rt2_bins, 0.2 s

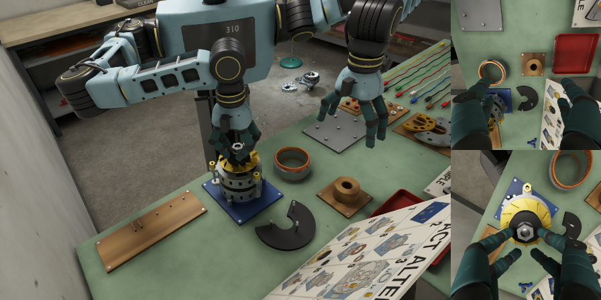R 402 -7 166, 0 0 -100, 46 89 0, 35, tips 19 -26 131, 19 25 131, -19 15 128, -19 -15 128. L 432 244 219, 0 0 -100, 87 48 0, 108, tips 19 62 131, 19 -62 132, -19 -62 132, -19 62 131. Base. Camera 917 -51 611, -76 3 -65, 11 99 -9

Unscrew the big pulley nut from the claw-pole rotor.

0 124 124 128 128 128 46 159 128 130 128 128 127 128 128 131 128 128 125 128 128 128 128 128 128 128 7 128 128 128 128 128 128 128 128 128 128 128 128 128 128 128
